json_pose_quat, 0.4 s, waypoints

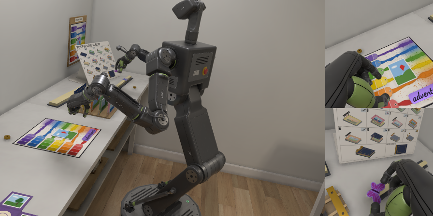R 636 -119 148, 13 26 -96, 89 -47 0, 26, tips 17 19 107, 16 74 108, 6 45 63, -10 43 56, -22 42 51. L 170 561 164, 18 -30 -94, -87 -50 -1, 19, tips 15 -24 124, 15 -71 125, 7 -43 74, -10 -40 66, -21 -39 59. Base. Camera -827 1377 727, 53 -77 -36, -78 -61 16
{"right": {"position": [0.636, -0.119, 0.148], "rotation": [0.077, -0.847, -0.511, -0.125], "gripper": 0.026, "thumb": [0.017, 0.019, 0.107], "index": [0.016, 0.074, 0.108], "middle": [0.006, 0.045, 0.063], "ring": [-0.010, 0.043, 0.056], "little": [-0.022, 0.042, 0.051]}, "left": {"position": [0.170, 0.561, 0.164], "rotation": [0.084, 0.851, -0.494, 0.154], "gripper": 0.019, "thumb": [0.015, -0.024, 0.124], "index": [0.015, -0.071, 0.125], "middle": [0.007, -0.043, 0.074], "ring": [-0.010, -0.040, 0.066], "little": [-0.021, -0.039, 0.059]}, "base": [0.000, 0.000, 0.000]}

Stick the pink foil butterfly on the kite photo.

{"right": {"position": [0.578, -0.034, 0.179], "rotation": [0.104, -0.703, -0.696, -0.102], "gripper": 0.011, "thumb": [0.017, 0.027, 0.105], "index": [0.017, 0.065, 0.105], "ring": [-0.011, 0.043, 0.055], "little": [-0.021, 0.041, 0.051]}, "left": {"middle": [0.007, -0.044, 0.075], "ring": [-0.010, -0.041, 0.065]}}
